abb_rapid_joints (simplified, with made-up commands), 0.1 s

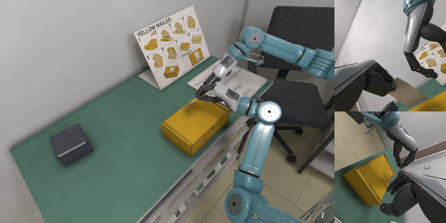R joints 89 27 -56 74 87 -70 -57, 661 -100 942, 38 5 -92, 2 100 6, 36, tips 15 21 124, 21 72 125, 4 72 125. L joints 55 -4 -55 100 -52 -87 58, 626 19 979, 79 23 -57, -55 -18 -82, 0, tips 12 -44 123, 21 -50 125, 6 -55 125. Torso joints 190. Base. Camera 317 458 1471, 52 -45 -73, -70 -71 -6
T_ROB_R: MoveAbsJ [88.6,27.5,-55.8,74.4,87.4,-69.8,-57.0], v10, fine, tool0;
T_ROB_R: g_MoveTo 35.7;
T_ROB_R: Set_thumb [15.0,21.3,124.2];
T_ROB_R: Set_index [21.1,71.9,125.1];
T_ROB_R: Set_middle [3.9,72.2,124.9];
T_ROB_L: MoveAbsJ [55.3,-3.5,-55.2,100.3,-52.5,-87.4,58.2], v10, fine, tool0;
T_ROB_L: g_MoveTo 0.0;
T_ROB_L: Set_thumb [12.2,-43.8,123.2];
T_ROB_L: Set_index [20.9,-50.2,124.8];
T_ROB_L: Set_middle [5.9,-55.1,124.9];
Set_torso [190.2];
Set_base [0.0,0.0,0.0];

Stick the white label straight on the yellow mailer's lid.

T_ROB_R: g_MoveTo 36.1;
T_ROB_R: Set_thumb [15.2,20.9,124.3];
T_ROB_R: Set_index [21.1,72.5,125.1];
T_ROB_R: Set_middle [3.9,71.8,124.9];
T_ROB_L: MoveAbsJ [57.2,-4.8,-56.6,97.0,-53.5,-90.5,60.1], v150, fine, tool0;
T_ROB_L: Set_thumb [29.7,-73.9,106.2];
T_ROB_L: Set_index [19.3,-30.6,114.3];
T_ROB_L: Set_middle [5.0,-39.2,115.0];
Set_base [0.3,0.1,0.0];
